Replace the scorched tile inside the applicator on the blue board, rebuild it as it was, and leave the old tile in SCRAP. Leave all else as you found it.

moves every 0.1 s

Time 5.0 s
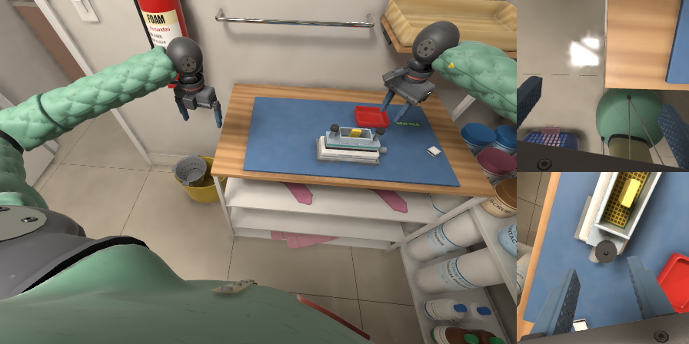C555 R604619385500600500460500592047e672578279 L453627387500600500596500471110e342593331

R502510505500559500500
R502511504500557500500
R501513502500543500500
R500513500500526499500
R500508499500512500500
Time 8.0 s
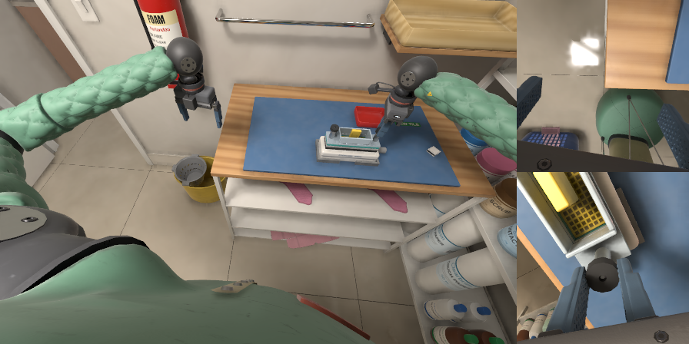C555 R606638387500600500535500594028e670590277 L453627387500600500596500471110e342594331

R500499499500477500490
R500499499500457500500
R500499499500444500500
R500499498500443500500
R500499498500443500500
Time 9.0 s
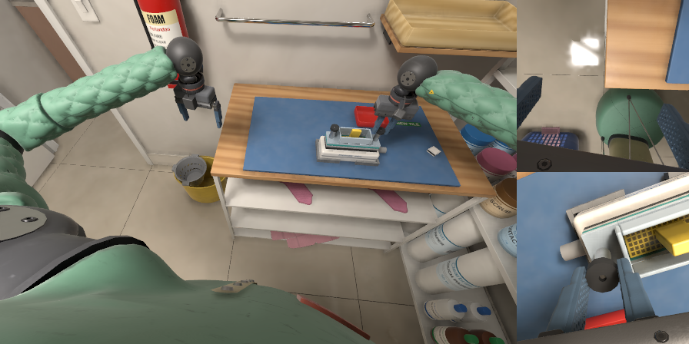C555 R606638387500600500402500521028e672581278 L453627387500600500596500471110e342593331

R501499498500442500500
R501499498500443500500
R501499498500443500500
R501499498500443500500e498492507
R501499498500443500500
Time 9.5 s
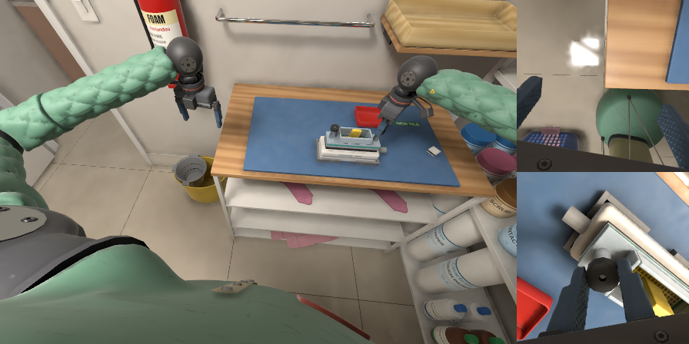C555 R606638387500600500438500421028e673577279 L453627387500600500596500471110e342594331

R501499498500442500500
R501499498500442500500
R501499498500442500500
R501499498500443500500
R501499499500442500500
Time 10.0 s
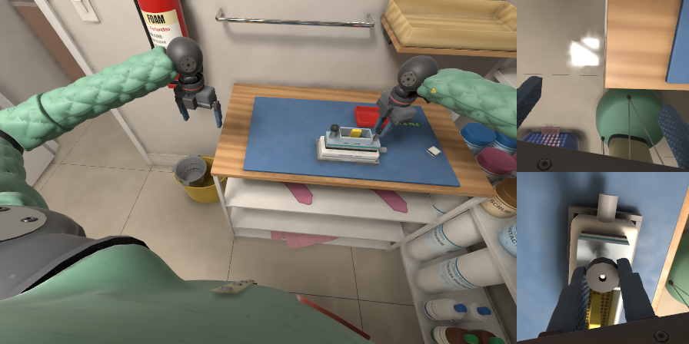C555 R606638387500600500535500406028e673574279 L453627387500600500596500471110e342594331

R501499499500442500500e497492508
R501499499500442500500
R501499499500444500500
R501499499500443500500
R501499499500443500500
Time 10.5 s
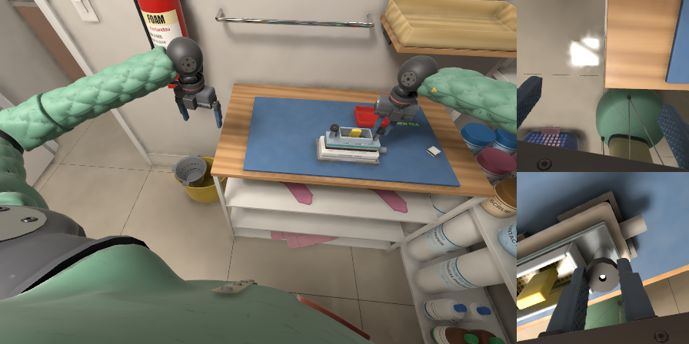C555 R606638387500600500598500481028e674570280 L453627387500600500596500471110e342594331

R501499499500443500500
R501499499500457500500
R501499499500478500500
hold
hold
R501499499500500500512
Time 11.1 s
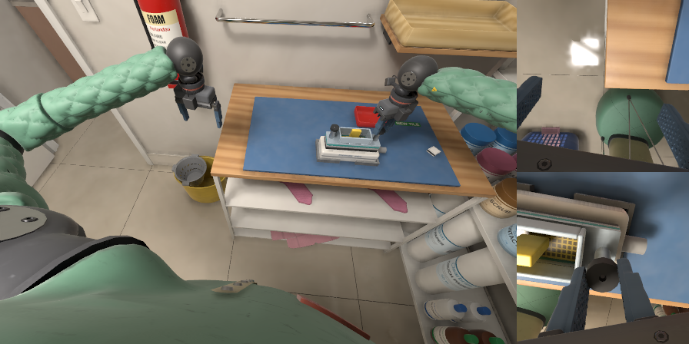C555 R606638387500600500596500529028e674569280 L453627387500600500596500471110e342594331

hold
hold
hold
R500498499500505500500
R500498499500525500500
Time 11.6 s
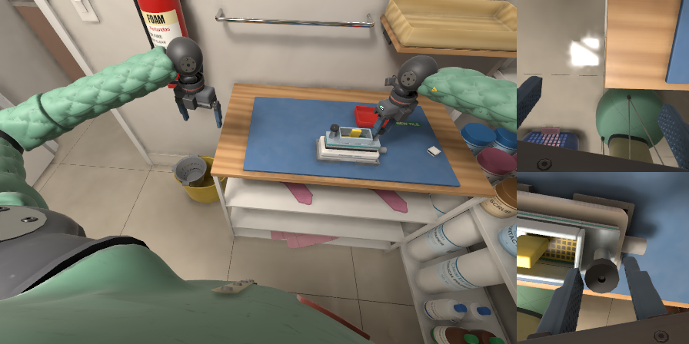C555 R606638387500600500596500527040e674569280 L453627387500600500596500471110e342593330

R500498498500545500500
R500499498501555500500e497507503
R501499499501558500500
R501499499500558500500
R501499499500557500500
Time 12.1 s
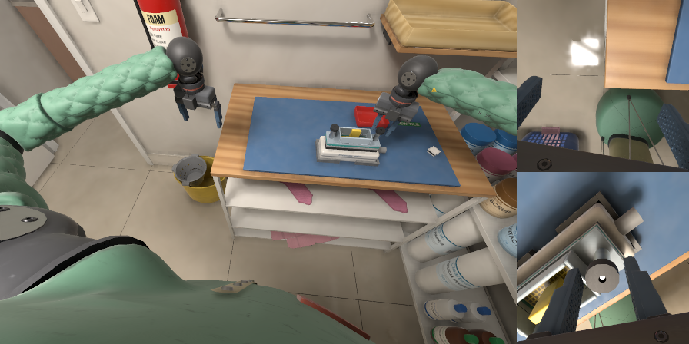C555 R606638387500600500580500440040e673572280 L453627387500600500596500471110e342594331

R500499499500556500500e496506505
R500499498500558500500
R500499498500557500500
R501499498500557500500
R501498499500558500500
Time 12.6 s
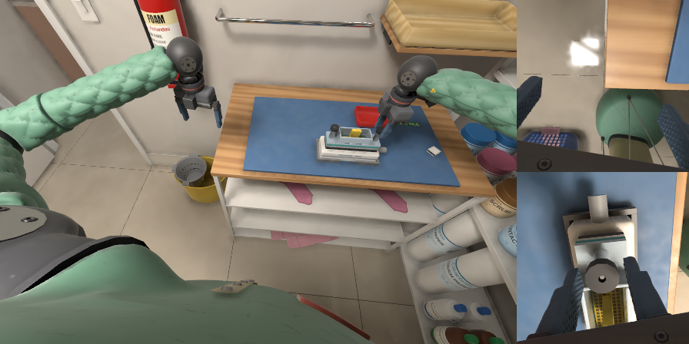C555 R606638387500600500492500400040e673575279 L453627387500600500596500471110e342593331

R501498499500557500500
R500499499500557500500
R500499499501557500500e496507504
R500499499501558500500
R501499498500557500500
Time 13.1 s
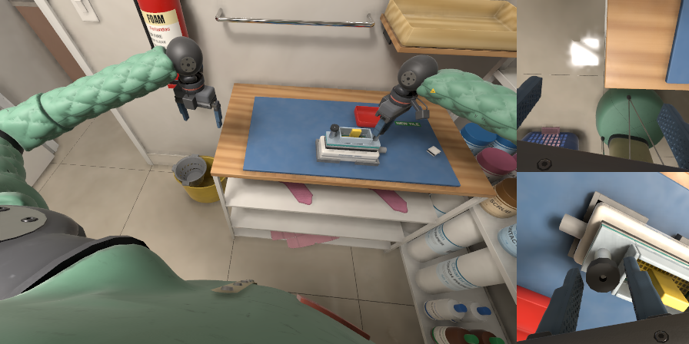C555 R606638387500600500416500445040e673578279 L453627387500600500596500471110e342593331

R501499498500558500500
R501499499500558500500
R501498499500558500500
R500500498500557500500
R500499499500558500500e494508506
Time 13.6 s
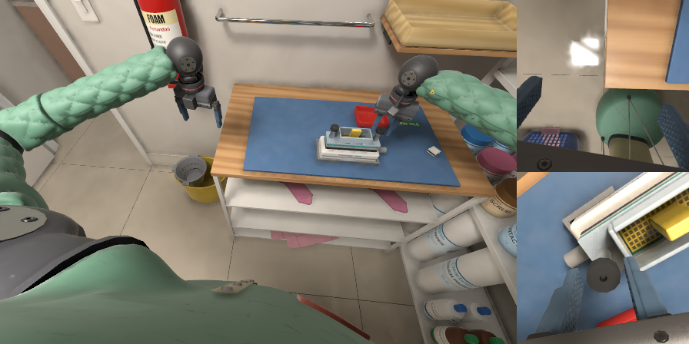C555 R606638387500600500414500552040e672583278 L453627387500600500596500471110e342593331

R501499498500557500500
R501498499500558500500
R501499498500556500500
R501499499500549500500
R501499499500540500500
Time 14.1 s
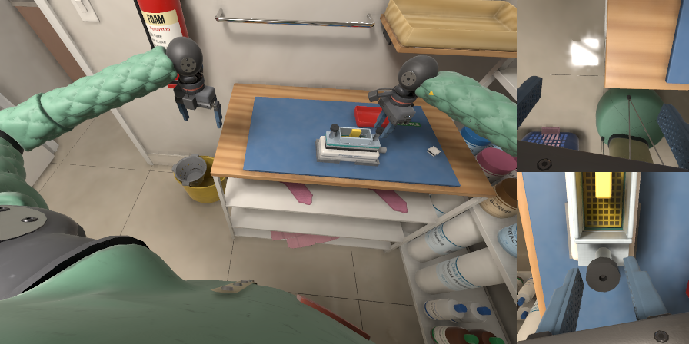C555 R606638387500600500494500600040e671587277 L453627387500600500596500471110e342593331

R500499499500528500500
R500498499500516500481
R500499498500507500500
hold
hold
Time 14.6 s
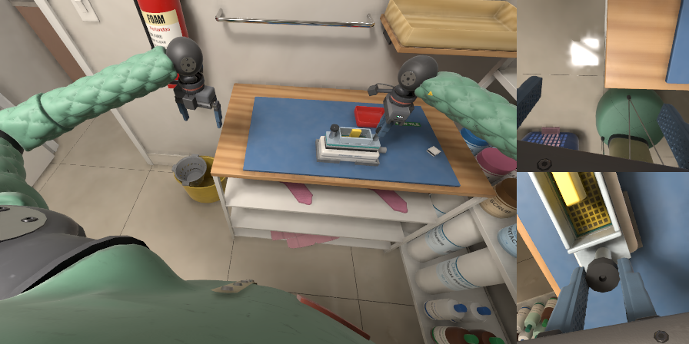C555 R606638387500600500523500597029e670589277 L453627387500600500596500471110e342593331

R500499499500497500500
R500499499500479500500
R500499499500457500500
R501499499500444500500
R501499498500440500500e500489506
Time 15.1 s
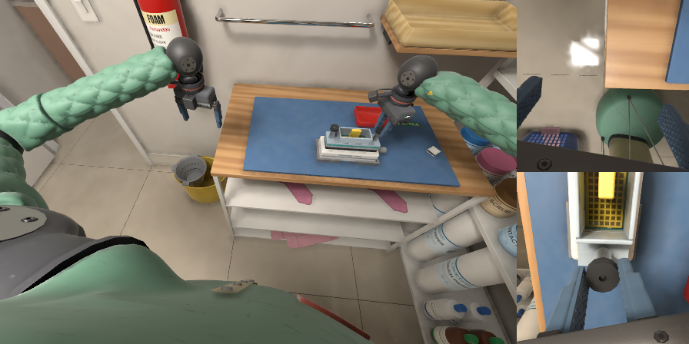C555 R606638387500600500473500596029e671587278 L453627387500600500596500471110e342594331

R501499498500441500500
R501499498500441500500
R500499498500441500500
R501499498500440500500
R501499498500440500500
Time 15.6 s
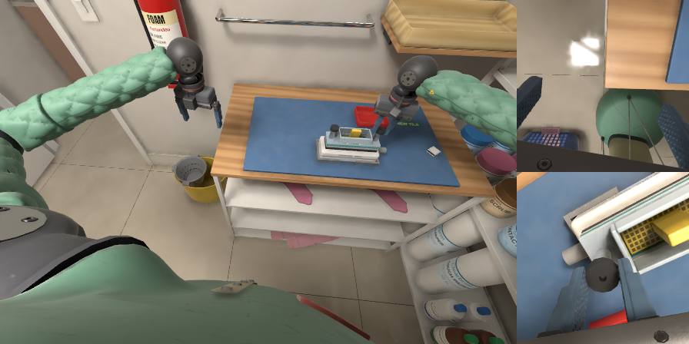C555 R606638387500600500403500525029e672582278 L453627387500600500596500471110e342594331

R501499498500441500500
R501499498500440500500e498491508
R501499498500441500500
R501499498500440500500
R501499498500441500500
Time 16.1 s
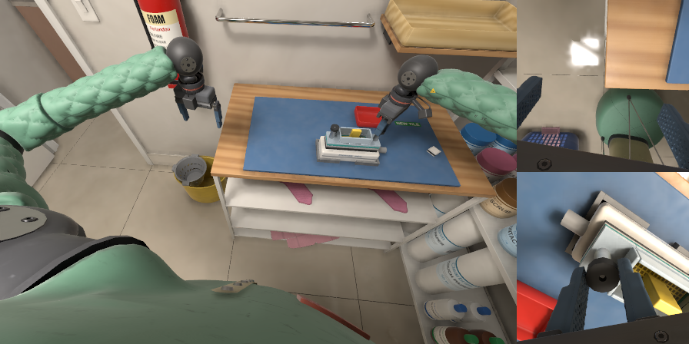C555 R606638387500600500431500428029e673577279 L453627387500600500596500471110e342594331

R501499498500442500500
R501499498500440500500
R501499498500440500500
R501499499500441500500e498493506
R501499499500440500500
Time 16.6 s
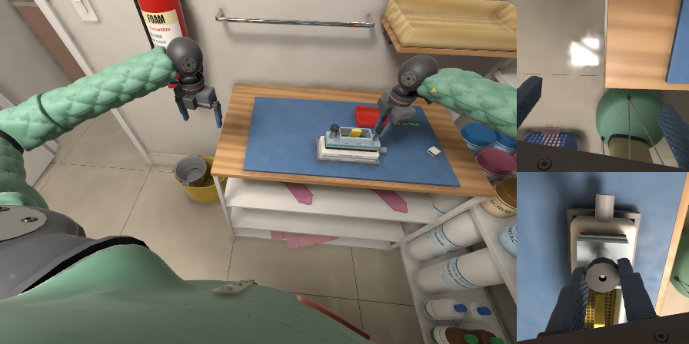C555 R606638387500600500529500404029e673573279 L453627387500600500596500471110e342594331

R501499499500442500500
R501499499500440500500
R501499499500440500500
R501499499500440500500
R501499499500440500500
